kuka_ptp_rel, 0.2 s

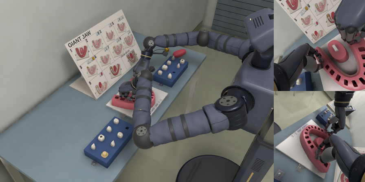R joints 79 19 -81 67 108 -68 -56, 582 -1 78, 0 -1 -100, -12 99 -1, 7, tips 15 32 124, 15 63 126, 7 44 74, -10 40 66, -21 39 60. L joints 66 40 -70 107 40 -82 64, 579 149 78, 0 -1 -100, -100 -4 0, 8, tips 15 -31 124, 15 -63 125, 6 -44 74, -10 -40 66, -21 -39 59. Torso joints 655. Base. Camera 15 943 1020, 40 -62 -68, -84 -55 1

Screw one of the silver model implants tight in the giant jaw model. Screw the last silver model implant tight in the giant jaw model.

R: PTP_REL {A1 -0.14, A2 -1.60, A3 0.83, A4 -3.19, A5 1.55, A6 -3.67, A7 -6.12}
R: GRIP(4.8)
R: SET_thumb({thumb_x 0.3, thumb_y 1.6, thumb_z 0.0})
R: SET_index({index_x -0.6, index_y 1.6, index_z 0.3})
L: PTP_REL {A1 -0.08, A2 -1.45, A3 -0.08, A4 0.25, A5 -2.21, A6 -4.11, A7 5.08}
L: GRIP(5.4)
L: SET_thumb({thumb_x 1.0, thumb_y 1.4, thumb_z 0.1})
L: SET_index({index_x 0.1, index_y -0.3, index_z 0.0})
